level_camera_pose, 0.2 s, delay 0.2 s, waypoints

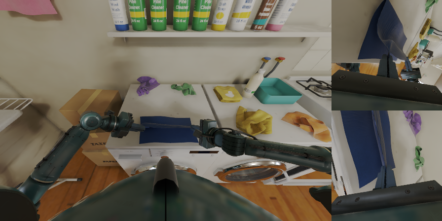R 135 444 326, -38 58 72, 1 -78 63, 2. L -114 431 310, 72 64 28, 59 -77 24, 2. Base. Head 0 45. Camera 1357, 0 71 71, 100 0 0
R534611331462558572501422563002 L471608328572564528559423524002 B500500500 E500500

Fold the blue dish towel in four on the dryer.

R534607335462557573501421562000 L471603332576558529554419521000
